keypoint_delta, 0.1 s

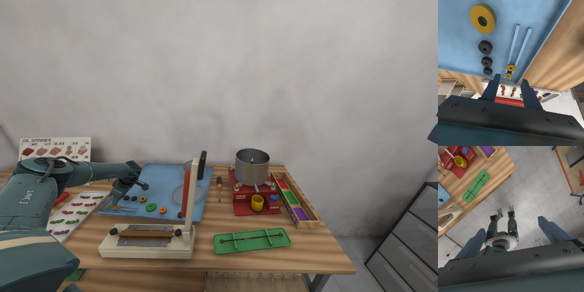R 318 59 135, 0 100 0, 91 0 -42, 110. L -484 532 532, -53 85 4, -10 -1 -100, 44. Base. Head 25 25. Camera 1446, 0 42 91, 100 0 0

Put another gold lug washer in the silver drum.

R500500500 L495509500500501502500499502 B500500500 E499500
